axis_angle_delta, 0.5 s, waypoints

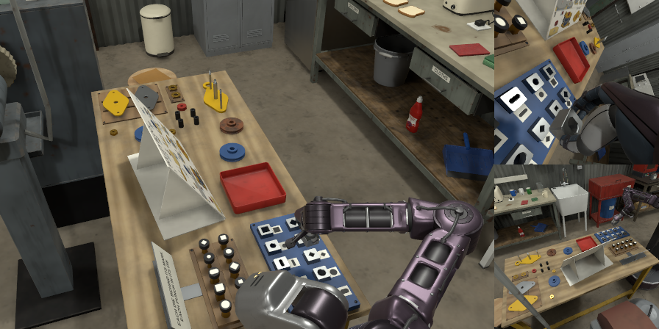R 442 -319 963, -5 -30 -95, 99 -16 0, 31, tips 13 17 104, 20 60 105, 5 61 105, -9 35 47, -18 35 43. Base. Camera -148 196 1843, 66 -37 -65, -49 -87 1

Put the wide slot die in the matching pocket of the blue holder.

position: 0.0 0.1 0.1; rotation: -0.97 0.20 -0.12 0.1; gripper: 1.6; thumb: 0.2 2.3 -0.7; index: -0.1 -1.3 -0.3; middle: 0.0 -1.1 -0.4; ring: 0.0 -0.1 0.1; little: 0.0 0.0 0.0
base: -3.3 -2.2 -9.4
